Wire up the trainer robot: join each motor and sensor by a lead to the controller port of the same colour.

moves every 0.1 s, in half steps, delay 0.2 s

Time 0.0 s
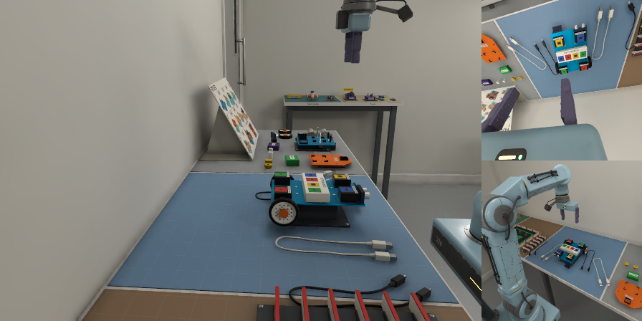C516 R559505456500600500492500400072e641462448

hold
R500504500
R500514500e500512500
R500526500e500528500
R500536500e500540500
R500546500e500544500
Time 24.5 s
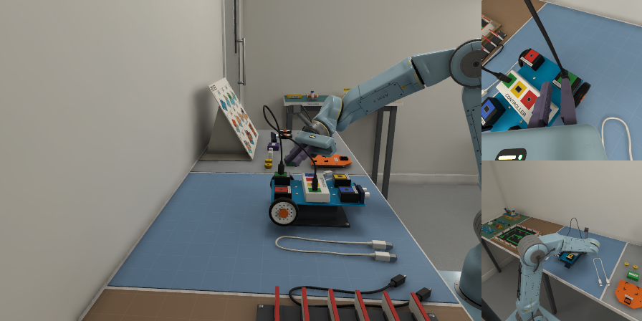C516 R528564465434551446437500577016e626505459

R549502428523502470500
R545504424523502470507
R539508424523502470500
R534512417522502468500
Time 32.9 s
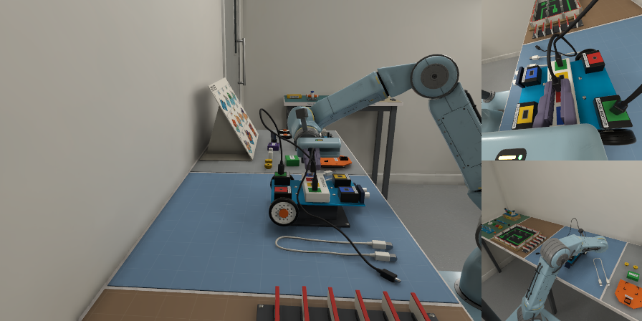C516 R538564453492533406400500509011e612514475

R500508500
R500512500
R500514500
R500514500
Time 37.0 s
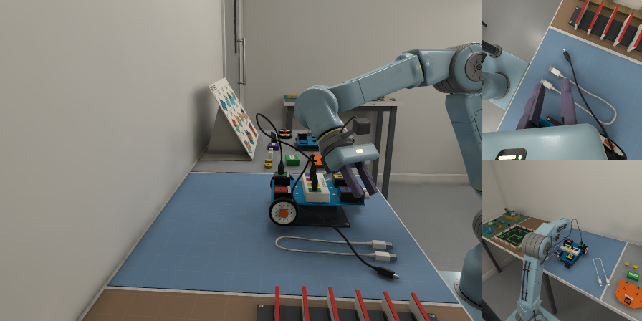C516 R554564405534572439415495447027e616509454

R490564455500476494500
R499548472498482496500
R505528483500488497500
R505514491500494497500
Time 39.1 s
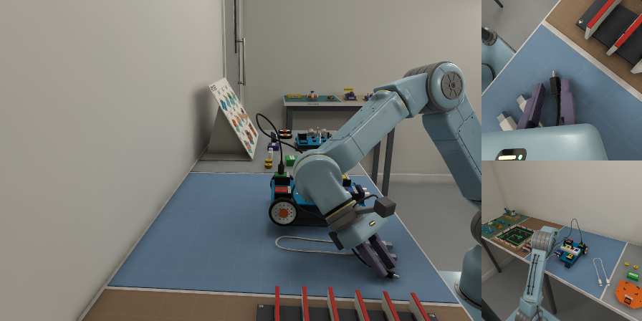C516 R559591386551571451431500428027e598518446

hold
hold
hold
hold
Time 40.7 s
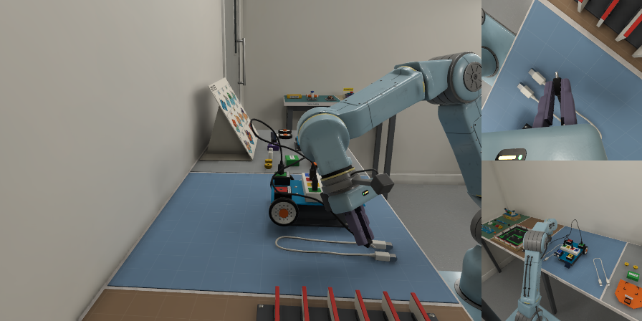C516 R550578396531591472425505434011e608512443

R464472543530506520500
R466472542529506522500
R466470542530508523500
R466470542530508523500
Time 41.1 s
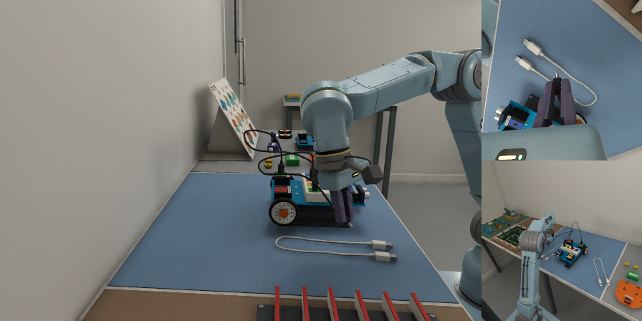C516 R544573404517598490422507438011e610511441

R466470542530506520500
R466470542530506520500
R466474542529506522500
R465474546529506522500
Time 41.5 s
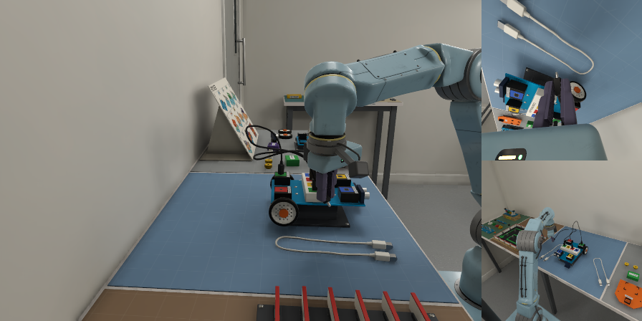C516 R536566413501599512418507444011e612511439

R463476548529508522500
R463480548530508520500
R465484546530506520500
R463488548529506522500
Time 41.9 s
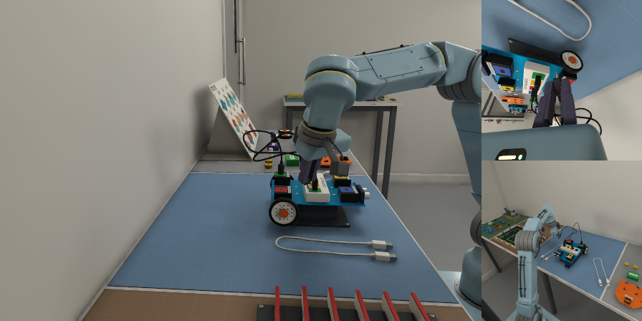C516 R528561424486593533414505449011e612511437

R467492546527506520500
R473500538526506519500
R480506530525506518500
R486508520519504512500
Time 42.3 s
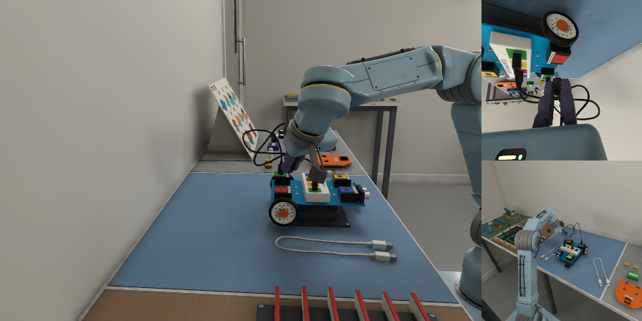C516 R520558435474579555411502455011e611512435

R493508510512502508500
R497506506
R499502501503500503500
R499500501
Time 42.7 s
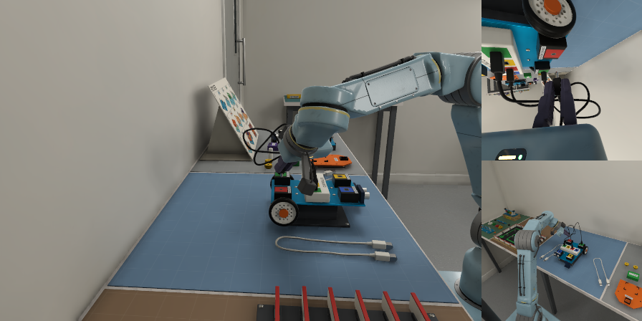C516 R518560438470571563410500457011e610512434

hold
hold
R501510499501500499500
R503520500503500500500
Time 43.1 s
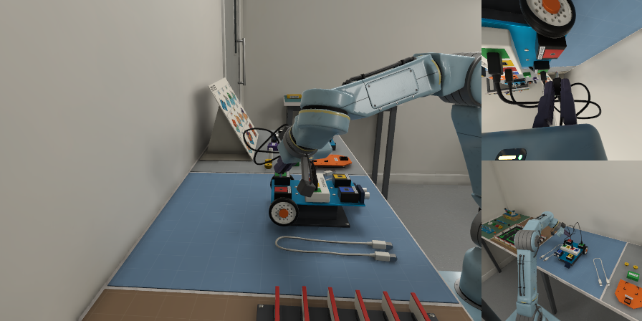C516 R518560438469570564410500457011e610512434

R501524501
R500520500503502500500
R500518500
R500514500
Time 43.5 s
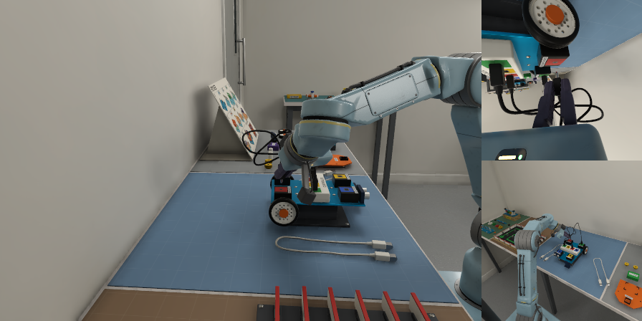C516 R518564438469569565410500457011e610512434

R500510500e496500507
R500512500
R499514501
R500514500
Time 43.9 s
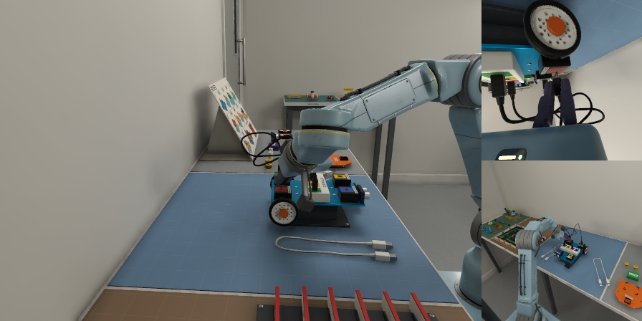C516 R518567438470569566410501457011e608513434

R499518501
R499522504
R497526506499500499500
R497522506
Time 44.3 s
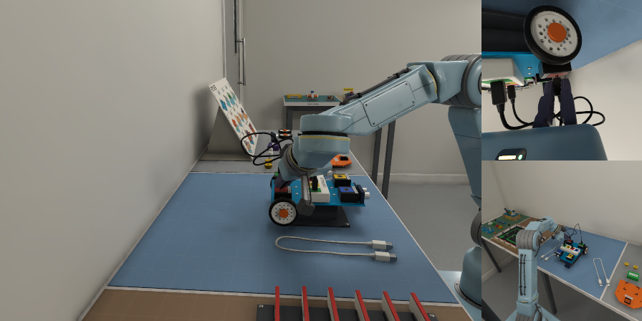C516 R518569438469568566410500457011e608513434

hold
hold
R499510504
R501502501
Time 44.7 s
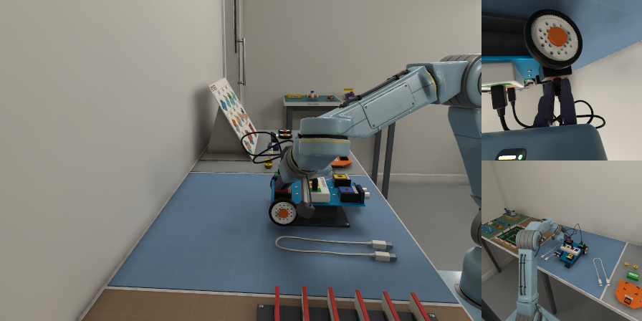C516 R518570438469568566410500457011e608513434

R501500501
hold
hold
R499500499500500500510
R496502499500500500505
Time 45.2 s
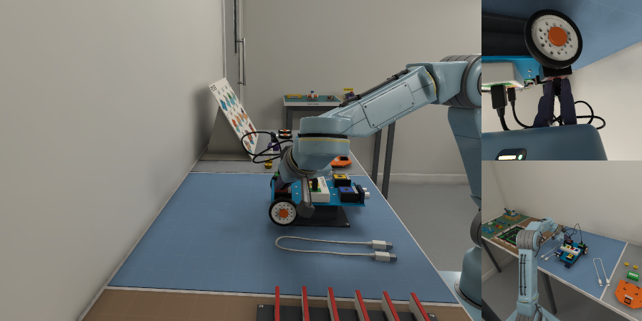C516 R518570438469569566410500457011e608513434

hold
hold
hold
hold
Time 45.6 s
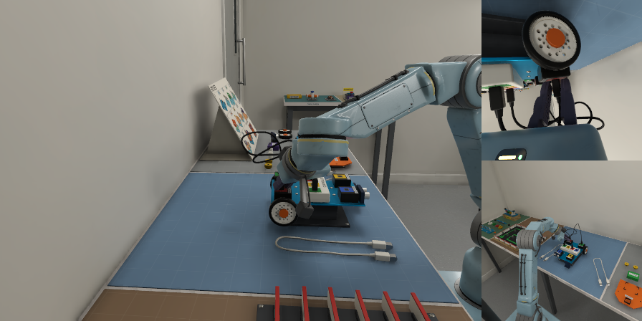C516 R518570438469569566410500457016e607513434

hold
R505484491
R515464484499504499500
R536448479497512500500
R553444482493520502500
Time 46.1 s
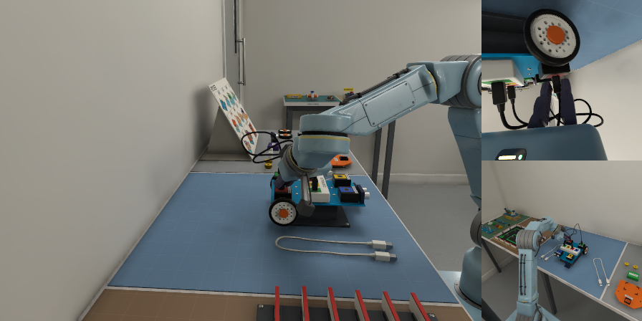C516 R519567436469569566410500457016e608513433

R565448495490528502500
R567460516489534500500
R562466539490536502500
R555470558490536502510
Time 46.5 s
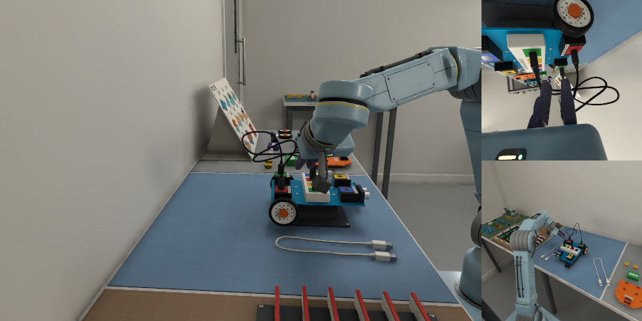C516 R530556434480573566404498473016e615510433

R549474576490536502500
R543478585489534503500
R539480592489534503500
R535486597490536502500
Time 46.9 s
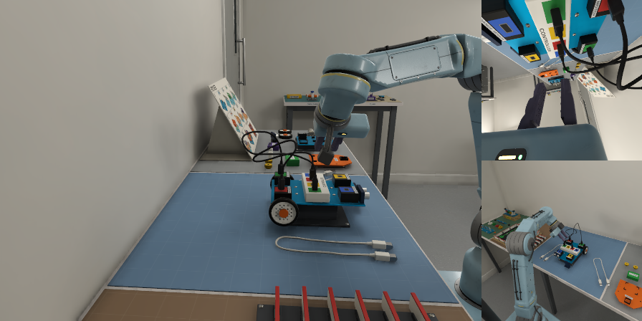C516 R543549450498578562400494503026e624506439

R531494595492536500500
R527502594492534500500
R525514590494536500500
R521526586496536499500
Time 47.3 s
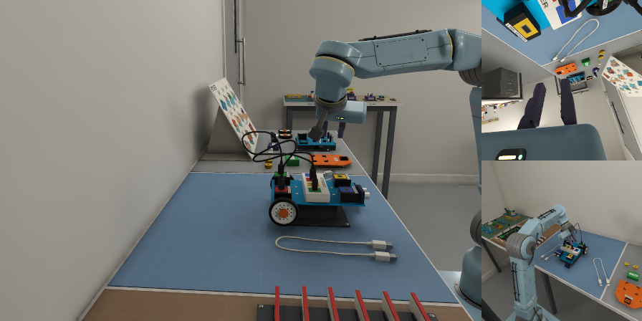C516 R550547472513583555405495530026e626505445

R519540582496536499500
R516552579499536499500
R515562577500536497500
R513566576498534496500
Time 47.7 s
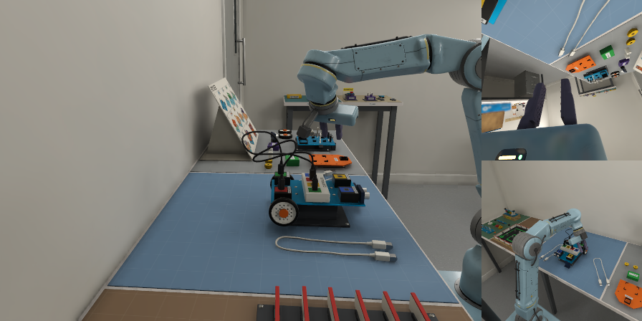C516 R554554488526584548415496552026e623506448

R515568575498536496500
R515568569500534497500
R517564558500532497500
R520556546500528497500
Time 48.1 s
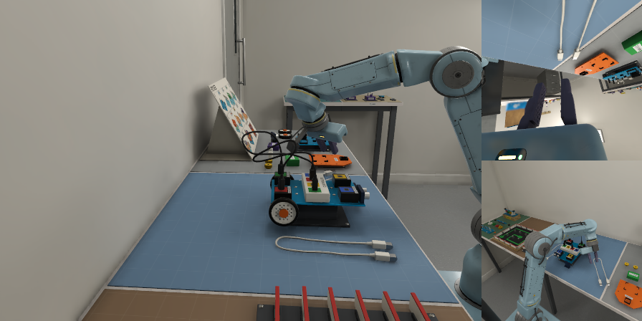C516 R558569505540583538432499574026e613510454

R516540529500520497500e481514526
R512524514501512499500
R507512504500508500500
R503506500
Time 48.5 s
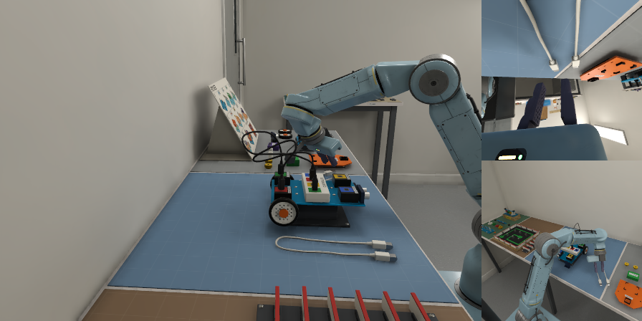C516 R561580513549582530447500585026e606514460

R501502501
hold
hold
hold
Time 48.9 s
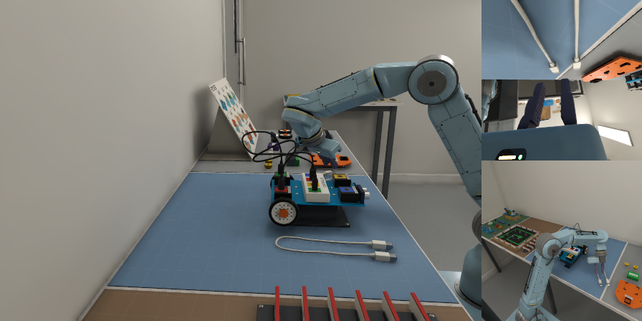C516 R562581514549582529449500586026e606514461

R507510501
R517520502
R523530505
R526536508
R521532509
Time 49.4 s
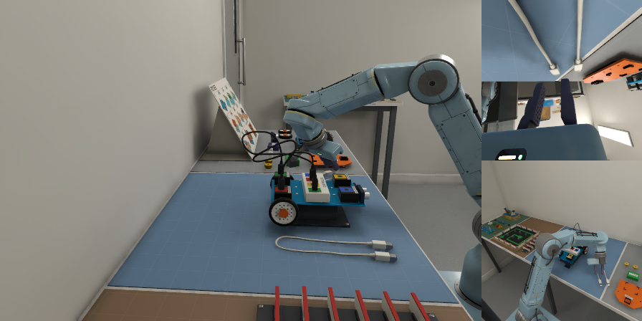C516 R564583514549582529449500586026e606514461

R517524508
R511518505
R507510504
R503504503
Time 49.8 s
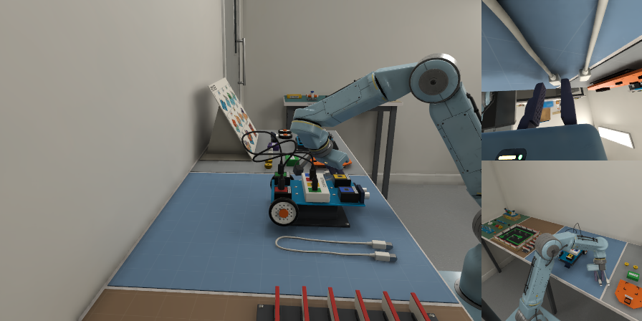C516 R569590516549582529449500586026e607514462

hold
hold
R500500500500500500474
hold
hold
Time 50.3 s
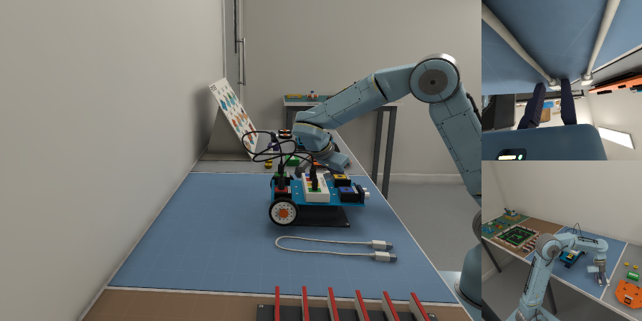C516 R570591516549582529449500586026e607514462

hold
hold
hold
hold
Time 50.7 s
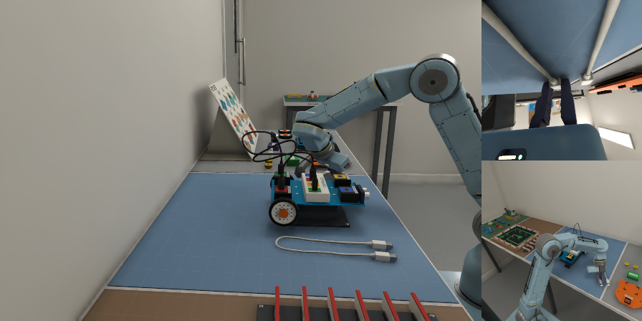C516 R570591516549582529449500586014e607514462

hold
R496486496499502507500
R491472489498504514500
R487464479495506523500
R481464471492508529500
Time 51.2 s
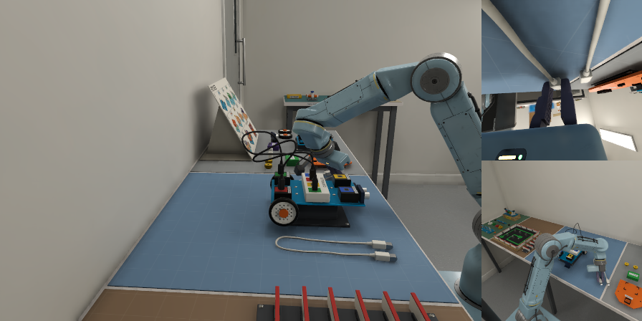C516 R569588515545585528451498587014e610512462

R481462462491510533500
R479464458491512536500
R480470457491512536500
R480470454491510536500
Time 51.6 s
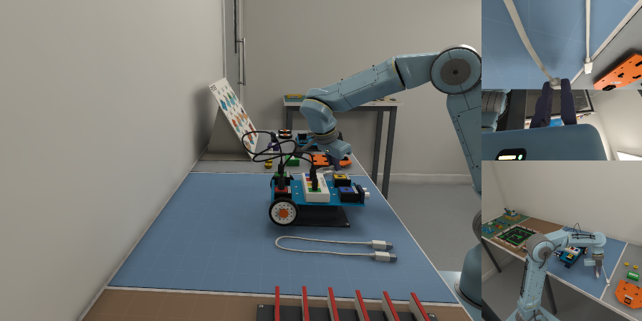C516 R564580508526595520458492591014e620508459

R480472454491510536500
R479474455491510536500
R479472455491510536500
R480472454491510536500
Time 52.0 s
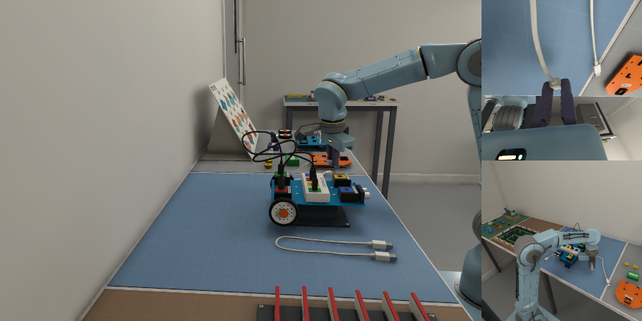C516 R560575499504599513467489594014e628505456

R480472454492510534500
R479472455491510536500
R479474455491510536500
R479474455491510536500
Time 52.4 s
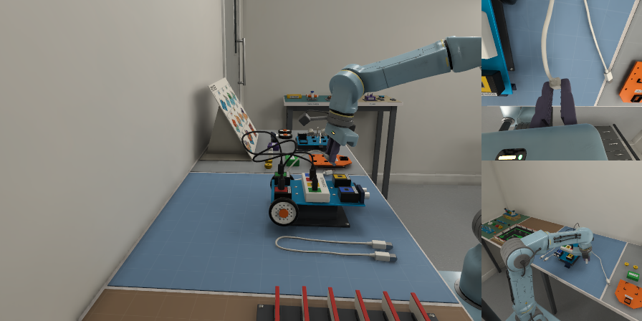C516 R556569489478597508478487597014e640502453

R477476454491510536500
R476480455491510536500
R475484454491512536500
R473486453491510536500
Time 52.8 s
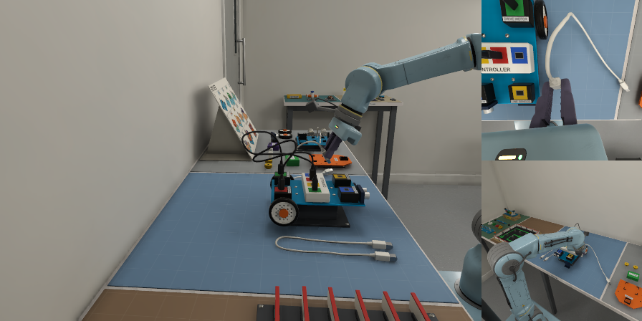C516 R551563479453588504490490599014e650501450

R472490454493510537500
R472496460492510534500
R474504467491508533500
R478508477494508530500
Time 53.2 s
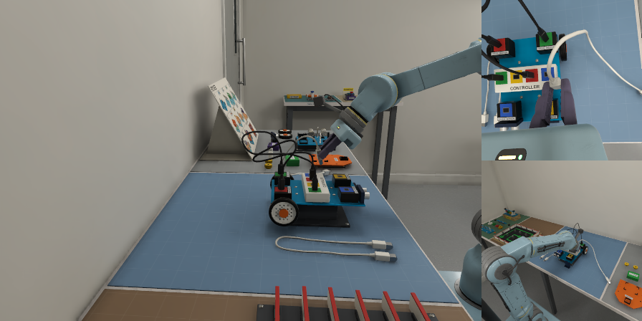C516 R545561469432573504501495600014e656501448

R484508488496506521500
R490508496498504514500
R496506502
R499504499500502503500
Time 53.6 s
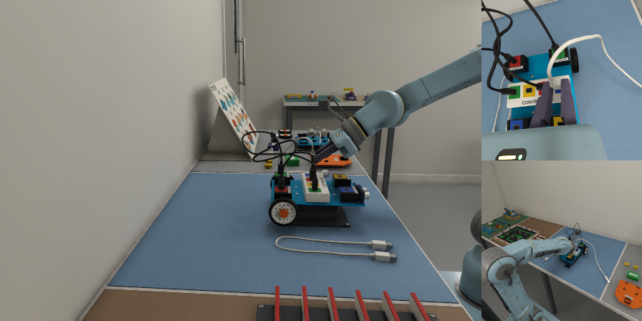C516 R540562465419559505506500600014e657501449

hold
R500500500499500501500
hold
hold
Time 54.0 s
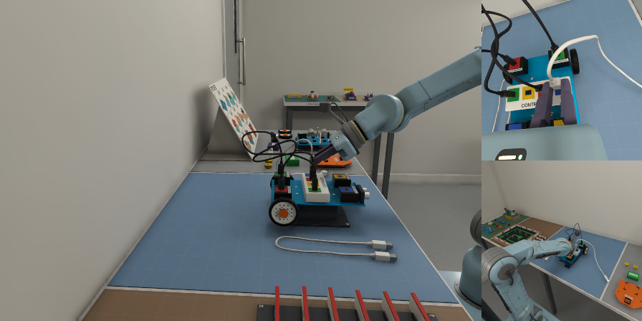C516 R540563465418557506508500600014e656501450

hold
R500500500
hold
hold
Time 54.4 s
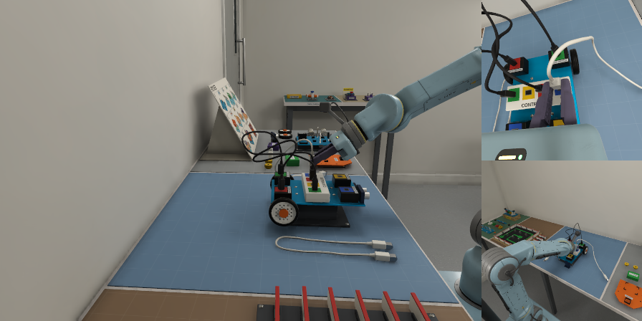C516 R540563465418557506508501600014e657501450

hold
hold
hold
hold
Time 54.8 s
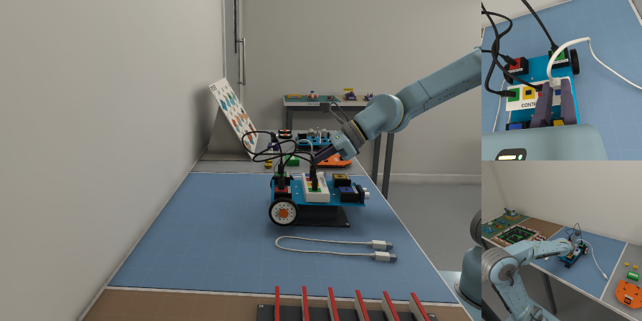C516 R540563465418557506508501600014e657501450

hold
hold
hold
R500506500501500499500
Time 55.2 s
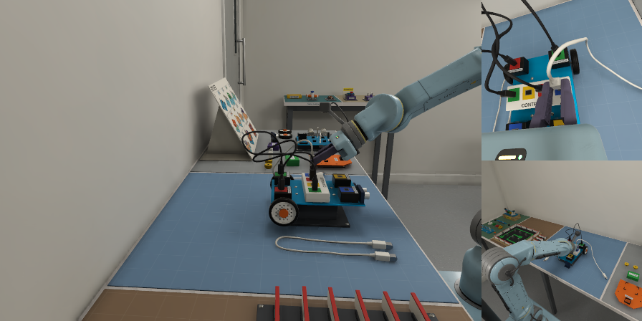C516 R540563465418557506508501600014e657501450

R497510500501500496500
R497508500
R500506500
R501508499
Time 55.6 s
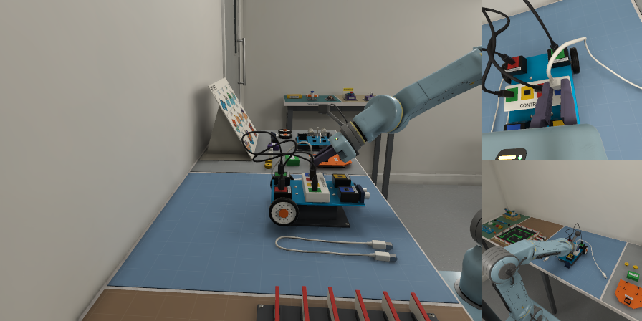C516 R540564465419558506508500600014e655501450

R500512500
R499516501
R497518500
R497516500
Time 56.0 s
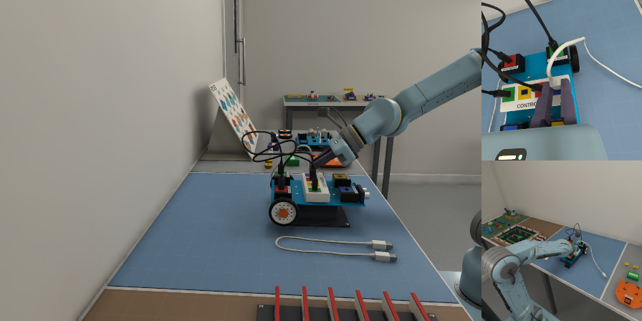C516 R540567464419558506508500600014e654501451

R497514500
R496518502
R496520502
R494520500499500499500
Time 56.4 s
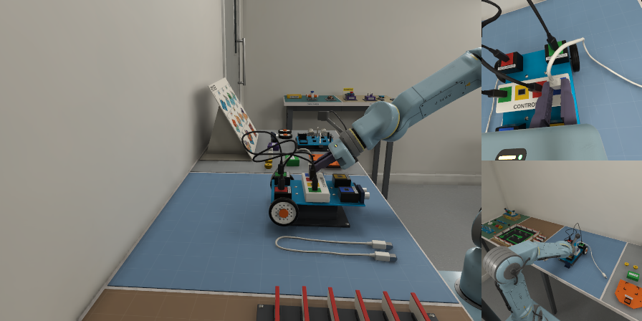C516 R540568464419558506508500600014e654501453

R493520502
hold
hold
R494518500
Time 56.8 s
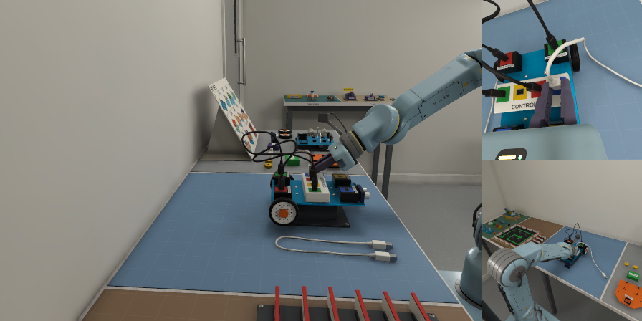C516 R540569465418556506507501600014e654501458

hold
hold
R496516502
R497510500501502496500
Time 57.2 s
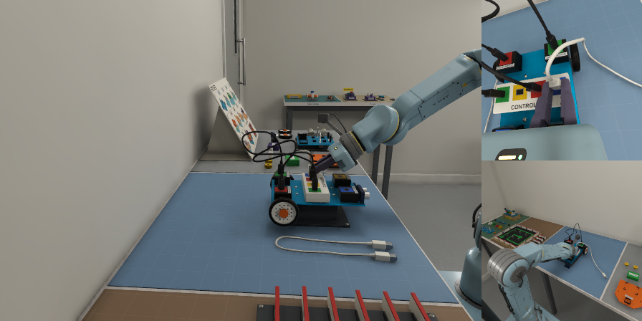C516 R540569464418556506507501600014e653502459

R499506501
R500502500
R501498501
hold
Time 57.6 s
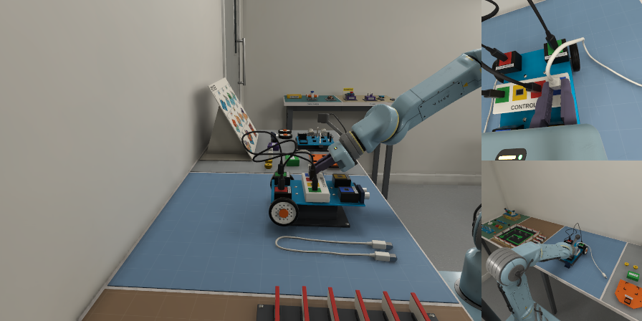C516 R540569464418557506508500600014e654502457

R503498500
hold
hold
hold
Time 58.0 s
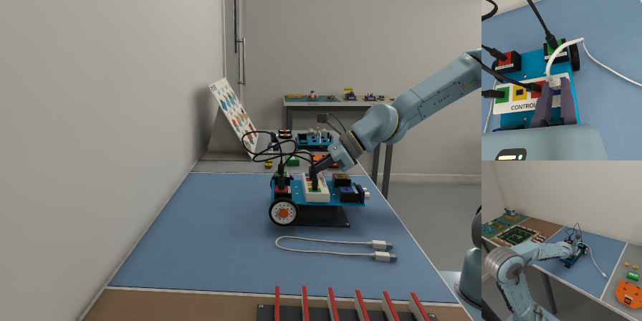C516 R540569464419558507508500600014e653501454

R503498503500500500510
R502500504500500500505
R502502504
hold
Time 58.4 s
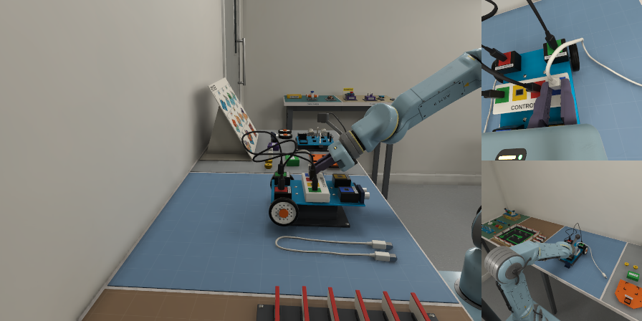C516 R540569465419558507508500600020e653501454

hold
hold
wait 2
R503494500
R506488500
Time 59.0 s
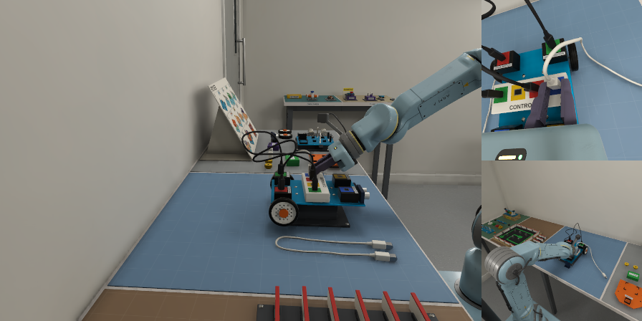C516 R540570465419558507508500600019e654501454

R508488500
R507490498
R507490498
R507490498
